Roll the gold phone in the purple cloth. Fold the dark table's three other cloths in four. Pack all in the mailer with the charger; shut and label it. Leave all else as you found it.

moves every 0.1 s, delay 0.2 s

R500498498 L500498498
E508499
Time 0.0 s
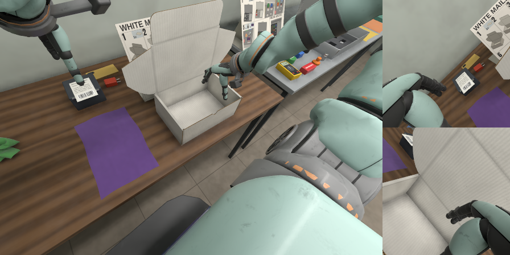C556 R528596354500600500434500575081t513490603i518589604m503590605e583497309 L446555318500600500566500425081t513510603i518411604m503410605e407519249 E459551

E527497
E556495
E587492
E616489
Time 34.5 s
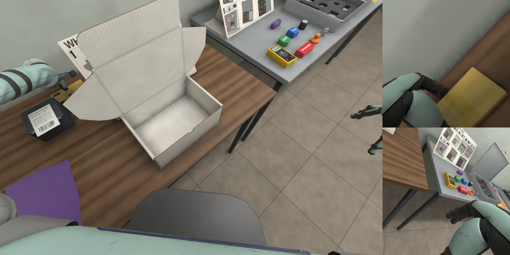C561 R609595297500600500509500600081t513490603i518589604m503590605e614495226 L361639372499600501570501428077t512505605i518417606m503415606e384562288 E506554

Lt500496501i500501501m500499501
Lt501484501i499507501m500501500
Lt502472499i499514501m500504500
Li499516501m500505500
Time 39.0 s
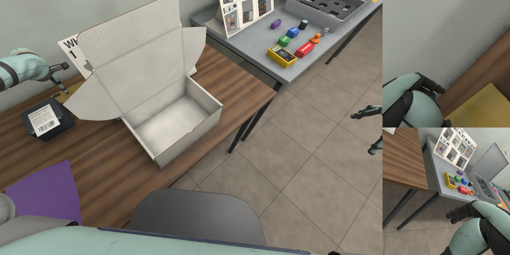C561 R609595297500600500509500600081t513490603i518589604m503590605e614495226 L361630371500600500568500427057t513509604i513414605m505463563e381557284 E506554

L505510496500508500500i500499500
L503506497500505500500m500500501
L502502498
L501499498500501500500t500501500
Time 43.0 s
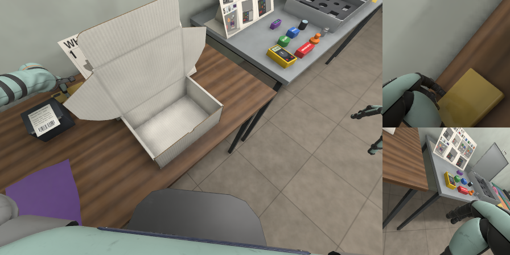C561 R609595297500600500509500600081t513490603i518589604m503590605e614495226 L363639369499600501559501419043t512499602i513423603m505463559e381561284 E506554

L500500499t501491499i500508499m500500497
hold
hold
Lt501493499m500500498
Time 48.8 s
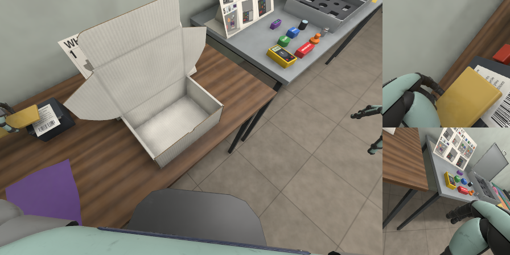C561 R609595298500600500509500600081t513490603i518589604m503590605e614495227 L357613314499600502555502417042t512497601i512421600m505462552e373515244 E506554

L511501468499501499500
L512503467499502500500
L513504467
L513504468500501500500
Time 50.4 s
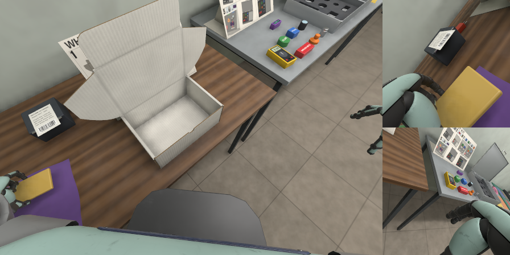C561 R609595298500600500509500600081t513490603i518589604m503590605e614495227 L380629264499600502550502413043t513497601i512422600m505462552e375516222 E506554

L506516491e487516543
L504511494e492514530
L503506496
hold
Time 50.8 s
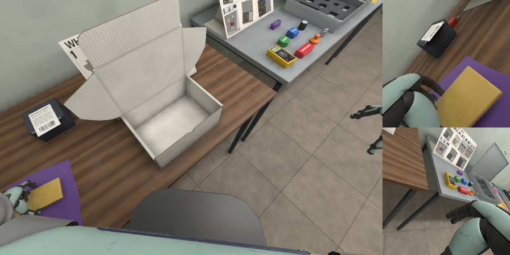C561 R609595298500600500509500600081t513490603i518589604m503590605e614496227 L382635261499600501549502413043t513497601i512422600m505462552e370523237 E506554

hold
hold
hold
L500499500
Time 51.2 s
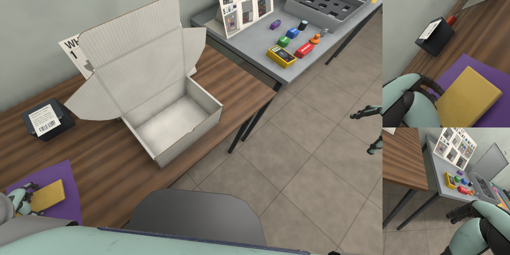C561 R609595298500600500509500600081t513490603i518589604m503590605e614496227 L382636261499600501550501413043t513497601i512422600m505462552e370524240 E506554

L500500500
L499501500
L499500500
hold
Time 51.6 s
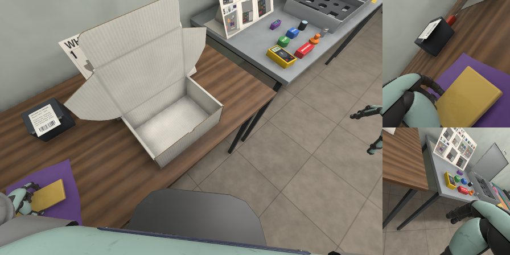C561 R609595298500600500509500600081t513490603i518589604m503590605e614496227 L382637261499600501550501413043t513497601i512422600m505462552e369525241 E506554

hold
Lt499495499i501508500
Lt499498500i500503500
Lt500501501i500500501
Lt502502502i500499502
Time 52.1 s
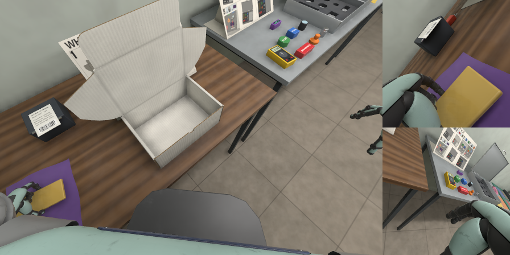C561 R609595298500600500509500600081t513490603i518589604m503590605e614496227 L382637261499600501550501413043t513497601i513421600m505462552e369525241 E506554

Lt501502503i500498503
Lt501504503i500495504m500501502
Lt501504502m500501505
Lt499504501m500501507
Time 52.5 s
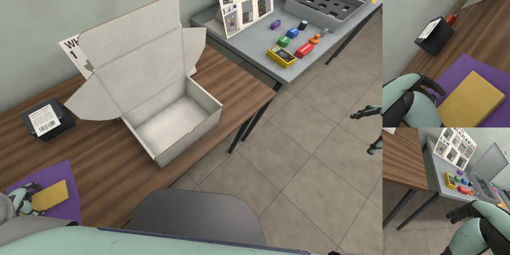C561 R609595298500600500509500600081t513490603i518589604m503590605e614496227 L382637261499600501550501413048t514500604i512417603m505462553e369525241 E506554

Lt499503500m500501506
Lm500500505
Lt499502499
hold
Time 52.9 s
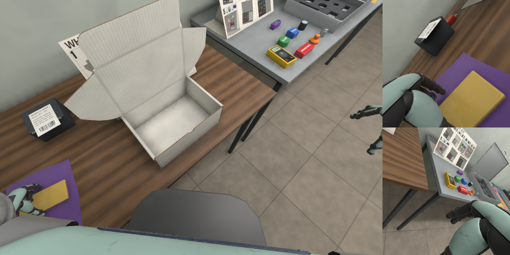C561 R609595298500600500509500600081t513490603i518589604m503590605e614496227 L382637261499600501550501413053t513505605i512415605m505464560e369525241 E506554

Lt500501500m500500501
Lm500500501
hold
hold
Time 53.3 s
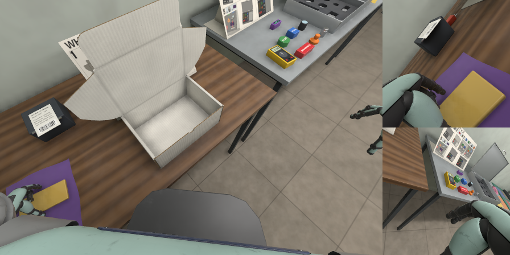C561 R609595298500600500509500600081t513490603i518589604m503590605e614496227 L382637261499600501550501413054t513506604i512415605m505464562e369525241 E506554

L500491500
L499482500500501500500e508479478
L493473501500504499500e516469470
L483468503500507499500
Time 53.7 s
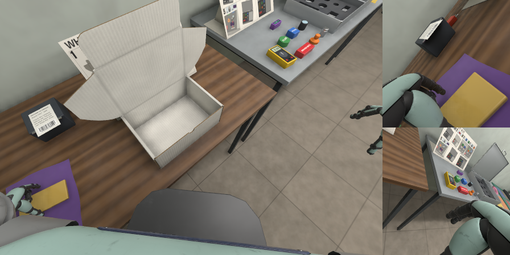C561 R609595298500600500509500600081t513490603i518589604m503590605e614496227 L382633261499600501549501413054t513506605i512415605m505463562e371520235 E506554

L469470505500509499500
L459475505500509499500
L461484504500507500500
L471493502500504500500
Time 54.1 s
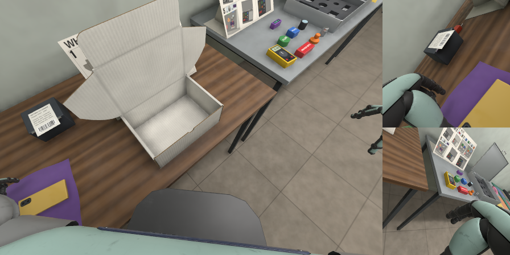C561 R609595298500600500509500600081t513490603i518589604m503590605e614495227 L369621263500600500538500407054t513506605i512415605m505463562e380507222 E506554

L485498500500502500500
hold
hold
hold
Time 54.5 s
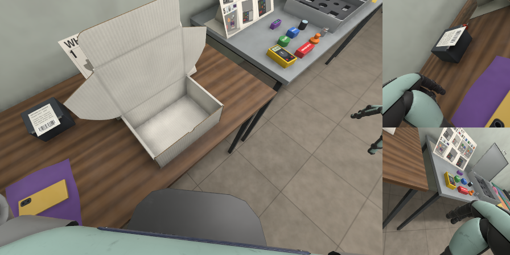C561 R609594298500600500509500600081t513490603i518589604m503590605e614495227 L361619264500600500534500406054t513506605i512415605m505463562e382511211 E506554

hold
hold
hold
L501499500
hold
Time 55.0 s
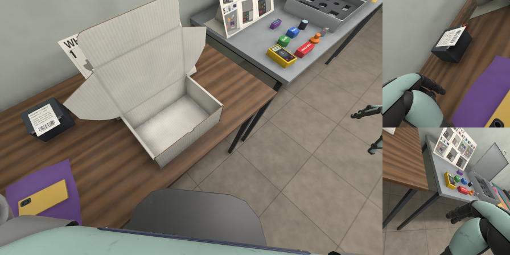C561 R609595298500600500509500600081t513490603i518589604m503590605e614495227 L361619264500600500534500406054t513506605i512415605m505463562e382511211 E506554

hold
hold
Lm500500501
Lt500501500i502499500m500499510
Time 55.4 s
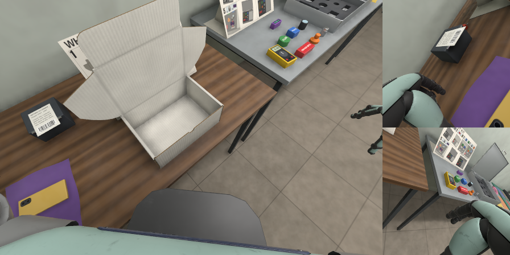C561 R609595298500600500509500600081t513490603i518589604m503590605e614495227 L362619264500600500534500406054t513506605i512415605m505464562e382511211 E506554

Lt500503499i503497500m499492527
Lt500504499i505496500m498468540
Lt500504499m499450533
Li502499500m499454517
Lm500476503
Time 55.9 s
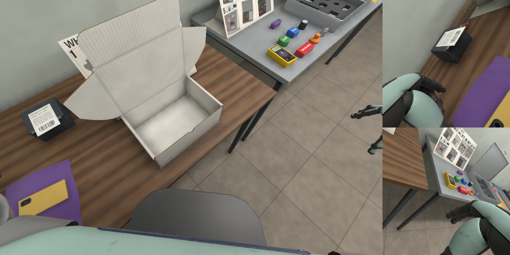C561 R609595298500600500509500600081t513490603i518589604m503590605e614495227 L362619264500600500534500406071t513509604i517412605m503439602e382511211 E506554

Li500498499m500489499
hold
L501499501 B500500501
L504499506500501500500 B498502504
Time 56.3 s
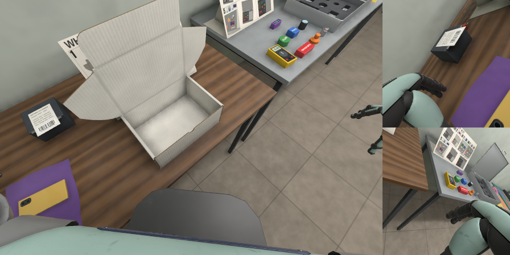C561 R609595298500600500509500600081t513490603i518589604m503590605e614495227 L362619264500600500534500406081t513511603i517414605m503411605e382511212 E506554

L507498511500502500500 B496504508
L509499516500502500500 B494505511
L512499520500503500500 B492507515
L515499523500504500500 B491508518
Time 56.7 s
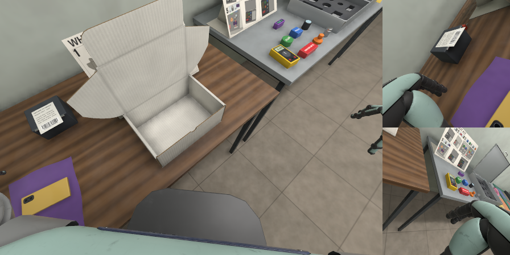C561 R609595298500600500509500600081t513490603i518589604m503590605e614495227 L364619269500600500532500405081t513511603i517414605m503410605e380509217 E506554

L517499525501504500500 B490509519
L518499527501504500500 B490509520
L519499526501504500500 B490509521
L520499525500504500500 B490509520
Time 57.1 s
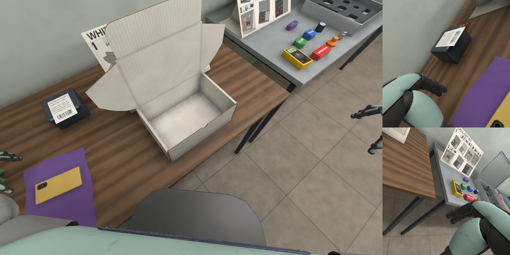C561 R609595298500600500509500600081t513490603i518589604m503590605e614495227 L372619280500600500526500404081t513511603i517414605m503410605e378509229 E506554

L519498523500504500500 B491508518
L516498519501503500500 B492507516
L513498515501502500500 B493506513
L510498511500502500500 B495505509
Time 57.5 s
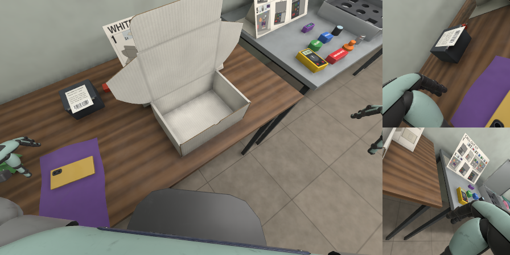C561 R609595298500600500509500600081t513490603i518589604m503590605e614495227 L380619290500600500521500402081t513511603i517414605m503410605e376510236 E506554

L506498506 B497502505
hold
hold
hold
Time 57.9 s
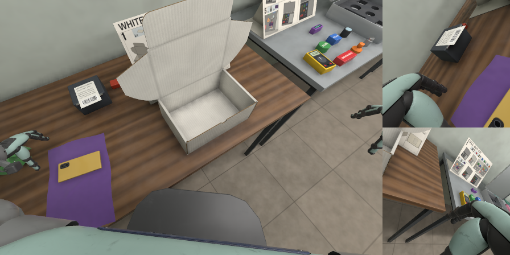C561 R609595298500600500509500600081t513490603i518589604m503590605e614495227 L382619294500600500519500402081t513511603i517414605m503410605e376511239 E506554

hold
hold
hold
L501498500
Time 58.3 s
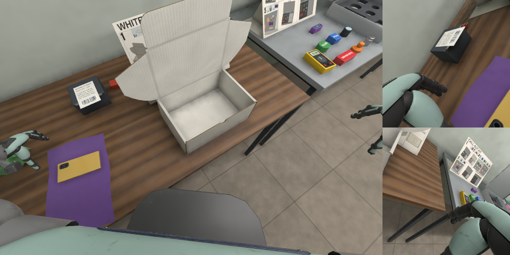C561 R609595298500600500509500600081t513490603i518589604m503590605e614495227 L382619294500600500519500402081t513511603i517414605m503410605e375511238 E506554

L503499502 B499501502
L505499504500501500500 B498502504
L506498506 B497503506
L507498508500502500500 B496503507
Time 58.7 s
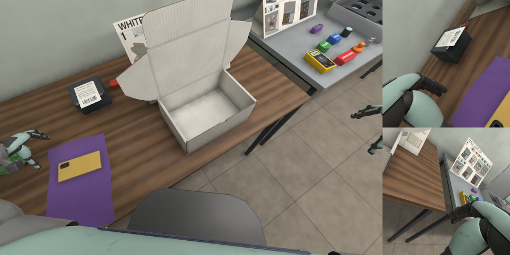C561 R609595297500600500509500600081t513490603i518589604m503590605e614495227 L383619295500600500519500402081t513511603i517414605m503410605e375511239 E506554

L508499509500502500500 B496504508
L511499511500502500500 B495505510
L513499514500502500500 B494505512
L514499516501503500500 B493505513
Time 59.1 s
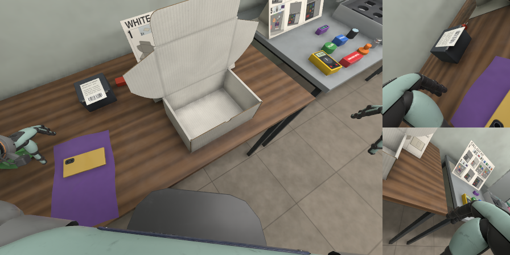C561 R609595297500600500509500600081t513490603i518589604m503590605e614495226 L388619300500600499516499401081t513511603i517414605m503410605e375513243 E506554

L516499516501503500500 B493506514
L518499518500503500500 B492508516
L519498520500504499500 B491508517
L520499520501504499500 B491508518
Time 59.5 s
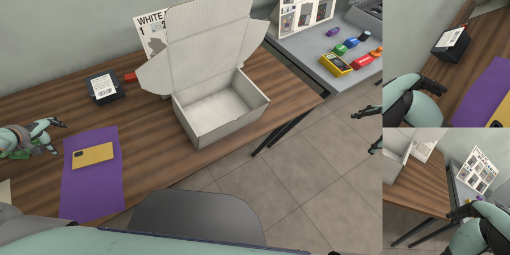C561 R609595297500600500509500600081t513490603i518589604m503590605e613495227 L394619307499600499512499401081t513511603i517414605m503410605e372517246 E506554

L522499521501504500500 B490509519
L525498523500504500500 B490509520
L525498522500504500500 B489509521
L527498522501504500500 B489510522
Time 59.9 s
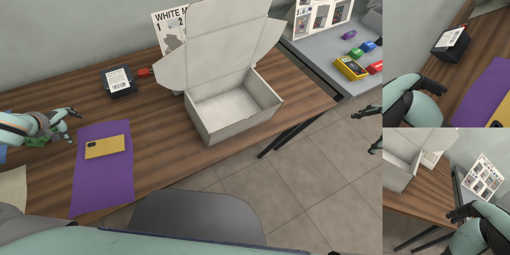C561 R609595297500600500509500600081t513490603i518589604m503590605e614495227 L404619317500600499506499400081t513511603i517414605m503410605e370526252 E506554

L528498523501504500500 B489510522
L529499524500505500500 B488510523
L530499524500505500500 B488511523
L531498522501505500500 B488511523
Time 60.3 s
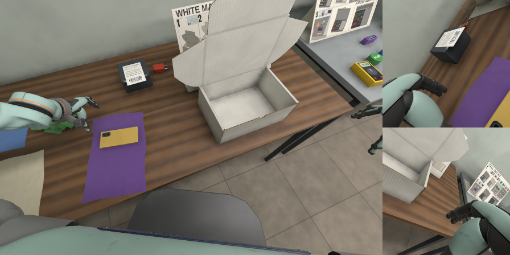C561 R609595297500600500509500600081t513490603i518589604m503590605e614495226 L416620328500600499499499400081t513511603i517414605m503410605e369538261 E506554

L531498522501505500500 B488511524
L532498522501505499500 B488511524
L532498521500505499500 B488511524
L533498520500505500500 B487510524
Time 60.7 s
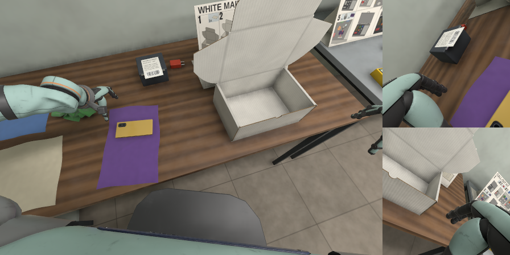C561 R609595297500600500509500600081t513490603i518589604m503590605e614495226 L430619338500600500491500400081t513511603i517414605m503410605e373549272 E506554

L533498519501505500500 B487510524
L533498518501504500500 B488510523
L532499518501504500500 B489510522
L531499517501505500500 B489510522
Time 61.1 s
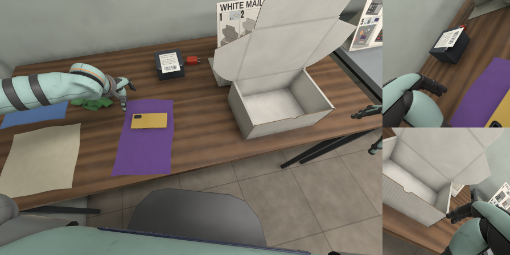C561 R609595297500600500509500600081t513490603i518589604m503590605e614495226 L445619348500600499484499401081t513511603i517414605m503410605e381558284 E506554

L531498516500505500500 B489510522
L530498514500504500500 B489510521
L528498513501504500500 B490509520
L527498512501504499500 B491508519
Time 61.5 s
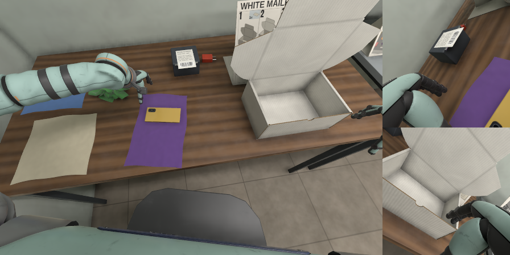C561 R609595297500600500509500600081t513490603i518589604m503590605e614495226 L459619355499600499477499403081t513511603i517414605m503410605e391563294 E506554

L527499511500503499500 B491508517
L525499510500503500500 B491508516
L523498509501503500500 B492507515
L520498507501503500500 B493506514
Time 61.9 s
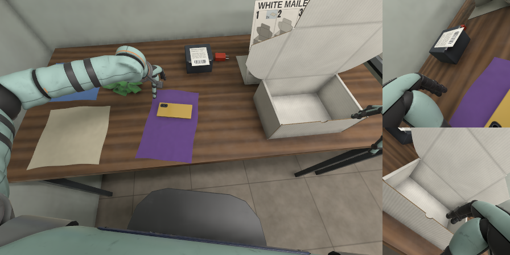C561 R609595297500600500509500600081t513490603i518589604m503590605e613495226 L470619361500600499472499404081t513511603i517414605m503410605e400566301 E506554

L518498506501503500500 B494506513
L516498505500502500500 B495505511
L514499505500502500500 B495504509
L512499504 B496504508
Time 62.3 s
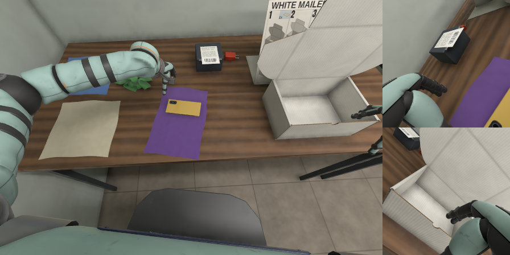C561 R609595297500600500509500600081t513490603i518589604m503590605e614495226 L479619364499600499468499405081t513511603i517414605m503410605e407567305 E506554

L510498502 B497503507
L506498501500501499500 B497502505
L504499501 B498501503
L502498500
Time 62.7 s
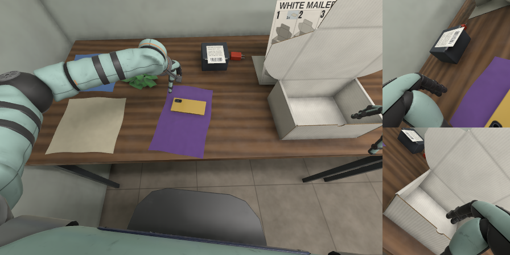C561 R609595297500600500509500600081t513490603i518589604m503590605e614495226 L483619366500600499466499406081t513511603i517414605m503410605e411568307 E506554

hold
hold
hold
hold
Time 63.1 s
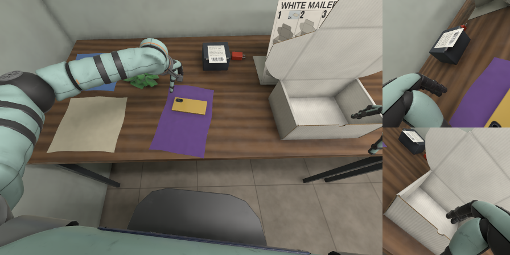C561 R609595297500600500509500600081t513490603i518589604m503590605e613495226 L484619366500600499466499406081t513511603i517414605m503410605e411568307 E506554

hold
R500498501501501500500
R500499505503504502500
R501500510505507504500
R500502515507509505500e523528493
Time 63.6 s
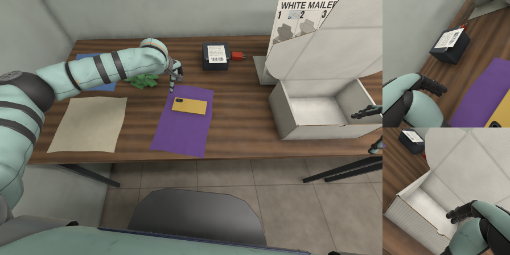C561 R609595298499600501511499599081t513490603i518589604m503590605e615497226 L484619366500600499466500406081t513511603i517414605m503410605e411568307 E506554

R495504520507510507500e529539494
R488506524506511509500e531547501
R479508528505510510500e529554511
R467510532503508510500e525559524
